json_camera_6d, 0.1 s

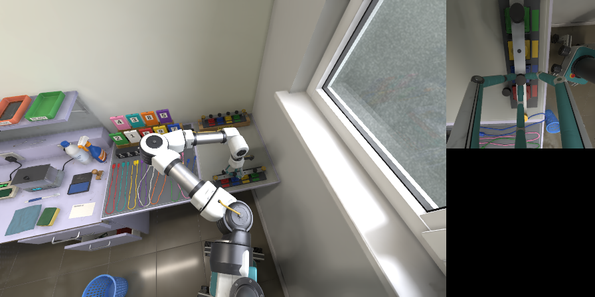R 70 153 1018, 0 55 83, -36 78 -52, 21, tips 0 -17 199, 15 8 199, -14 8 199. Base. Head -84 56. Camera 997, 0 -55 -83
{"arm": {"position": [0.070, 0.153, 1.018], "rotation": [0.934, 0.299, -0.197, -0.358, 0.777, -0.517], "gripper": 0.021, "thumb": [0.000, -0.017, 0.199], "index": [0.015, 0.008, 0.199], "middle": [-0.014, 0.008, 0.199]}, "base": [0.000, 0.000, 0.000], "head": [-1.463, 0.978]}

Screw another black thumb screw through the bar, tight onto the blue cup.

{"arm": {"position": [0.070, 0.152, 1.017], "rotation": [0.861, 0.423, -0.283, -0.509, 0.716, -0.478], "gripper": 0.006, "thumb": [0.000, -0.008, 0.196], "index": [0.000, 0.001, 0.194], "middle": [-0.002, 0.001, 0.194]}, "base": [0.000, 0.000, 0.000], "head": [-1.461, 0.978]}
